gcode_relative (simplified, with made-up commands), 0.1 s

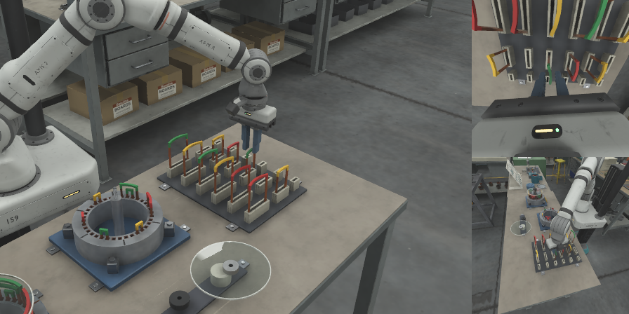R 429 504 962, 0 0 -100, -97 -25 0, 19. Camera 1246 -345 1675, -60 59 -54, 68 73 3

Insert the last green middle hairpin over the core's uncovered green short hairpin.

G91 G1 X0.3 Y0.4 Z-1.1 A0.0 B0.0 C0.0 S0.0
